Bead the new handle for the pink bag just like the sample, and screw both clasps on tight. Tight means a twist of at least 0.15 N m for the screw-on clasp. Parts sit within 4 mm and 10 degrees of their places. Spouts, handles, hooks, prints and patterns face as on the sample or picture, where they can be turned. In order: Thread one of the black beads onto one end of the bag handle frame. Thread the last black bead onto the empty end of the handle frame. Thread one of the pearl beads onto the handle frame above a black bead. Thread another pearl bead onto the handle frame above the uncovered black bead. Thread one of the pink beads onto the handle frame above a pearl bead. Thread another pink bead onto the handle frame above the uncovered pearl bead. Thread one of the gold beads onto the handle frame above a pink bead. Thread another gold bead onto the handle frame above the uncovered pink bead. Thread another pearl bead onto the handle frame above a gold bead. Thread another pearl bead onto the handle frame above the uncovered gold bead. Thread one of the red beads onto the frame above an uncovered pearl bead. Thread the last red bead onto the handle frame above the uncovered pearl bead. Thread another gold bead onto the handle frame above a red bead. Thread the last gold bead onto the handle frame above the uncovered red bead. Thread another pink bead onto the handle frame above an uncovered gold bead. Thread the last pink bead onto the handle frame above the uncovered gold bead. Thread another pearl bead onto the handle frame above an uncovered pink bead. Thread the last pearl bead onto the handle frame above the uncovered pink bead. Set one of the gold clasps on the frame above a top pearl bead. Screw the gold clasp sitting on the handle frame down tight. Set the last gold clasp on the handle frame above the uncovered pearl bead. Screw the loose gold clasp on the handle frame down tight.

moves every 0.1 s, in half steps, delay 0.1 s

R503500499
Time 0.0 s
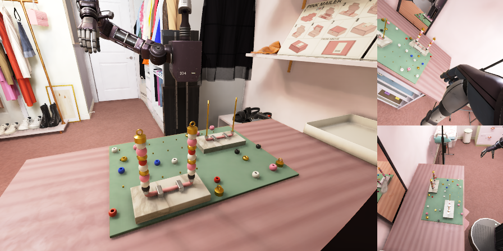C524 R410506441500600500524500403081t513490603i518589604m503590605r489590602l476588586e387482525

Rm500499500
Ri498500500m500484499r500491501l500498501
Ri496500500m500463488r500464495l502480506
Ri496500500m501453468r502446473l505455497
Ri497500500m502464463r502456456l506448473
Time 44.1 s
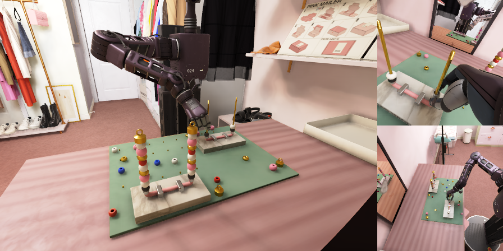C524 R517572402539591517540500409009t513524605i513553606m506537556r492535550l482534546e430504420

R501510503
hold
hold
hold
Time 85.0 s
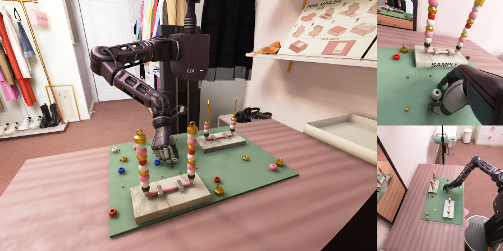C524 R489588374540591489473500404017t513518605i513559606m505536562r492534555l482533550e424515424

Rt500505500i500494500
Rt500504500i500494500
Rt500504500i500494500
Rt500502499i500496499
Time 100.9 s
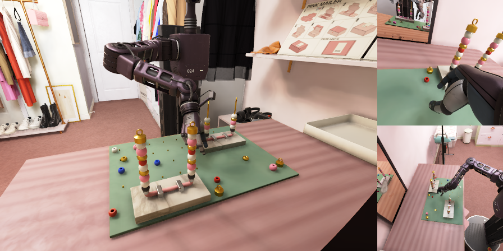C524 R514576367540591488469500405017t512518605i513560605m505536562r492533556l482533550e445514414

R517522451498532499500e562518486
R515518461497526501500
R509512471497518501500
R506504485
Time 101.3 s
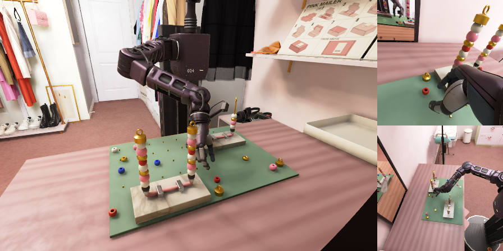C524 R518580357536591479450500413017t512518605i513560605m505536562r492533556l482533550e456517412

R501500496500502500500
hold
hold
R508504497
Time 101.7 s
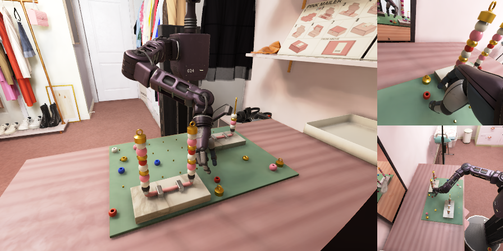C524 R518581356536591479449500414017t512518605i513560605m505536562r492533556l482533550e456517411

R512512492
R518522488
R516528487
R514528491
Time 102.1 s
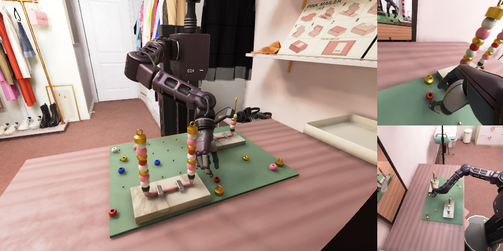C524 R520584354536591479449500414017t512518605i513560605m505536562r492533556l482533550e461520411

R509524495
R504514500
hold
hold
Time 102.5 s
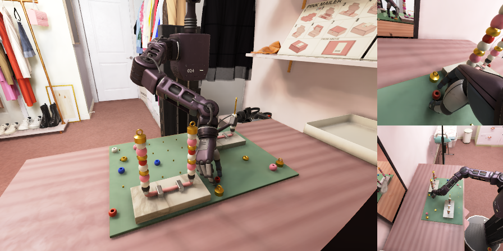C524 R522588352536591479449500414017t512519605i513560605m505536562r492533556l482533550e463522412

hold
Rt500505500i499495500
hold
Rt500505500i500495500
Rt500505500i501494500
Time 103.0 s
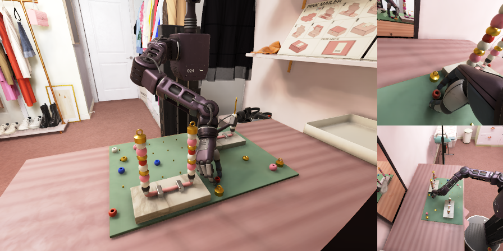C524 R522588353536591479449500414012t513522605i512557605m505536562r492533556l482533550e463522412

Rt500505500i501494500
Rt500506500i500495500
Rt500506500i500494500
Rt500506498i500495498r500500499
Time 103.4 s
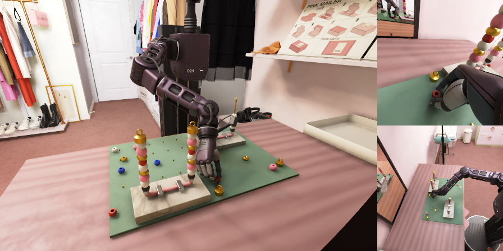C524 R522588353536591479449500414007t513524605i513552606m505536562r492533556l482533550e463522412

R500500500t500510497i501491497m500500498r500500498l500500498
Rt500509497i501492497m500500497r500500497
Rt500506498i501496499
R501496503m500500497r500500497l500500498
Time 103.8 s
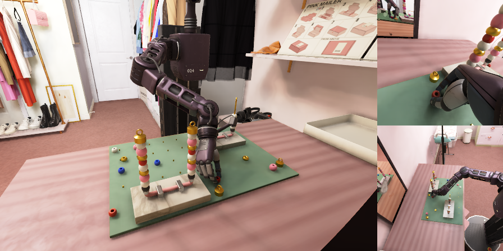C524 R522588352536591479449500414006t513525605i513551605m505536560r492533553l482533549e463522412

R501492503
R502478505m500500498r500501499l500500498
R505464510500496500500e489474496
R509444525500490500500
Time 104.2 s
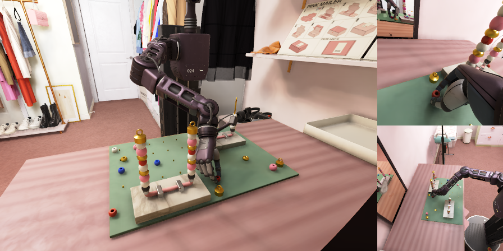C524 R522586353536591479449500414006t513525605i513551606m505537558r492534551l482533547e462520411

R515430544500482500500
R522424564500474500500
R528424576500468500500
R532426583500466500500i500494498r499501499e469456503
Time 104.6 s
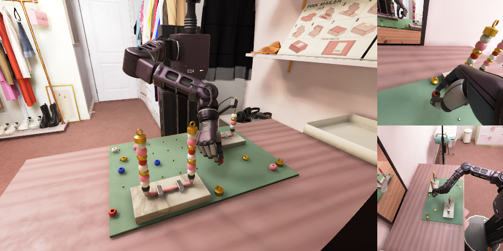C524 R525572362538591484461500408006t513525605i513552606m505536557r492534551l482533546e454512411

R531430585500466500500t500507498i500493497m500501499r499501498l500501499e475456503
R530432587500466500500t500508498i501492497m500500498
R530432587500466500500t500509497i501492497r500501498l500501498
R530432587500466500500t501510497m500500498r500501498
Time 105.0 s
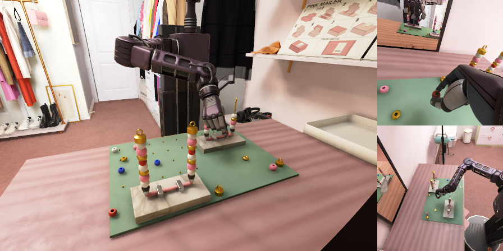C524 R531558379541591492483499401006t513525604i513551605m505537556r491535550l482534545e450504412

R530432589502466501500m500500498l500501498
R531434590502468501500t501509498r500500498e503458503
R533438590502468501500i502491498m500501498e506458502
R538450588500468500500e519460501
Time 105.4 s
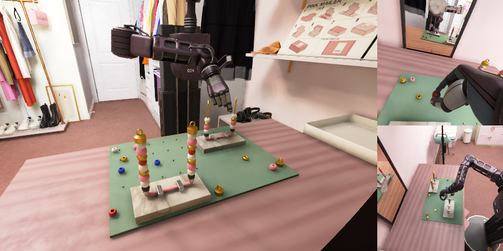C524 R536545397542591502506500400006t513526604i513551605m505537554r491536548l481535543e450496412

R541464581500472500500e528456500
R536484561500480500500t501507498i501492497e532464500
R528498543502488501500t501505499i500495498m500500501r500500501l501500501e527484498
R517504522t501504499m500499502r500500502l501499502e514498497
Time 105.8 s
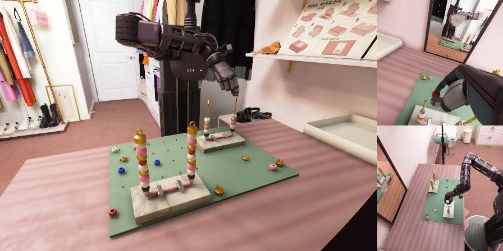C524 R543539411540591509522499403007t513525604i514551605m505538553r491536547l481535543e456490412

R507502509501498498500t500505499i500496499m500499503e504500500
Rr500499502l500499502e497500501
hold
hold
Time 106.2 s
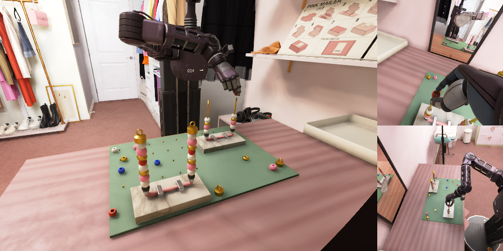C524 R545540413541591510524500403007t513525605i513552605m505537556r492535550l482534545e457490412

R504508501
R504518501
R502530501
R502538501
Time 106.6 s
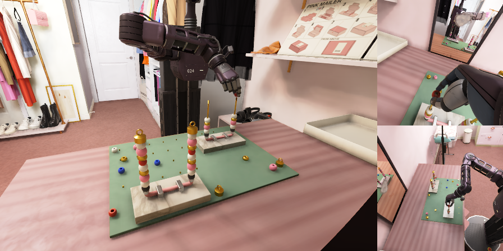C524 R545542413541591510524500403007t513526605i513552605m505537556r492535550l482534546e457492412

R501554503
R501568503
R501564503e510536495
R501548503e505526498
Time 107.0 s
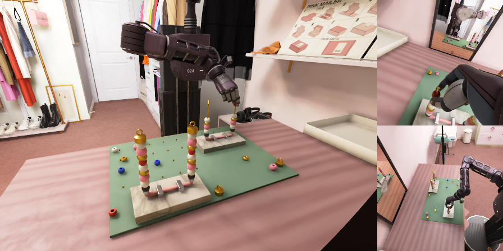C524 R545554413541591510524500403007t513525605i513552605m505537556r492535550l482534546e459500411

R501524503
R501508503
hold
hold
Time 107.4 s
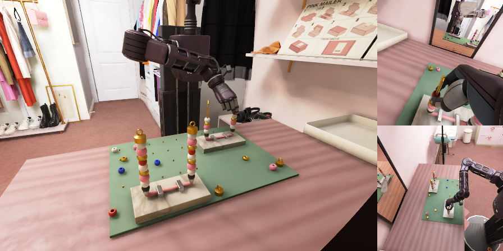C524 R545558413541591510524500403007t513525605i513552605m505537556r492535550l482534546e459502410

R499500502t500503499i500496499m500500501
R499502502t500501500i500499500
R497502501t500499500i500501500m500500499
R497500501t500497500i500503500m500500499
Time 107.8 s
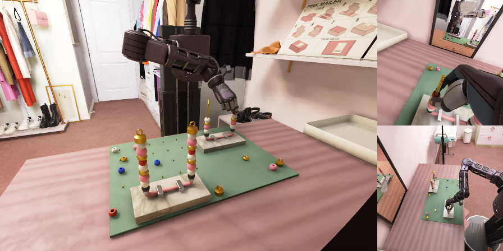C524 R545558413541591510524500403008t513525605i513553606m505537556r492535550l482534546e459502410

R494488498t500495500i500505500
R489472489t500493500i500508500m500499503r500500502l500500501
R473460466500504500500t500495500i500506500m500500504l500499503
R456458442499506502500t500498500m500500504
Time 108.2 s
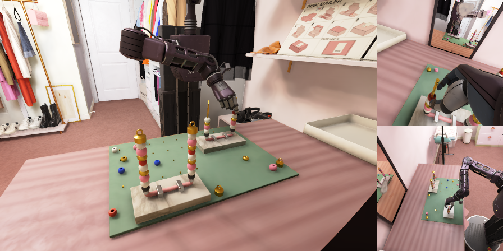C524 R542554410541591510523500403017t513518605i513560606m505536558r492535552l482534547e454500411

R442468423500508500500m500500504r500500502l501499502e432480520
R437480415500510500500m500500503l501500501e431486522
R432492411500512500500r500500502l501500501e437498523
R430500410500512500500l500500501e442506522
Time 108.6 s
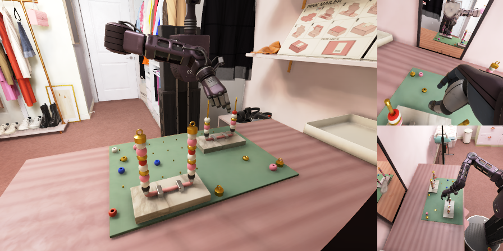C524 R529550393541591507517500401018t513518605i513561606m505536562r492535554l482533549e441497415

R427508413500512500500l500500501e444510523
R423512418499514502500r500500501e451512521
R418520425499518502500e458516520
R416526430497520501500r500499501e462516520
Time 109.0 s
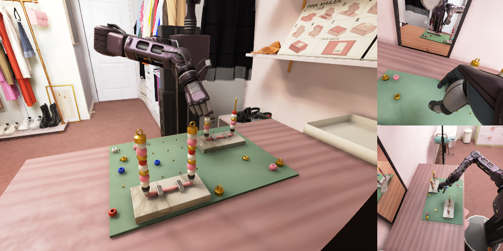C524 R514552375542591503507500400018t513518605i513561606m505536562r492535555l482533550e431499420

R413534436498520499500e462518521
R411536441500522500500e469518518
R410540445500524500500
R409542447500526500500
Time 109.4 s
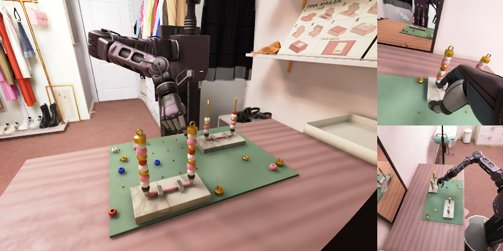C524 R496559362542591497492500400018t513518605i513561606m505536562r492534555l482533550e424503423

R410542445499528502500
R411542443499530502500
R414542440497530501500e499516497
R417542437498530499500e509514495
